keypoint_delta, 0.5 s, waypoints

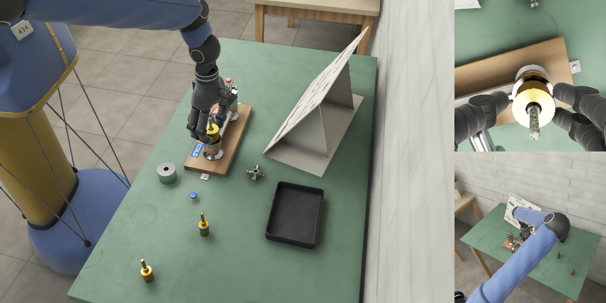R -71 775 837, 1 100 0, -59 0 -80, 47, tips 0 -35 176, 15 34 178, -15 35 178. Base. Camera 894, -3 72 69, 100 3 0

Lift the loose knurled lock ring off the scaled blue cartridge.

R501501498531499442468499557t500500500i500500500m500500500 B500500500
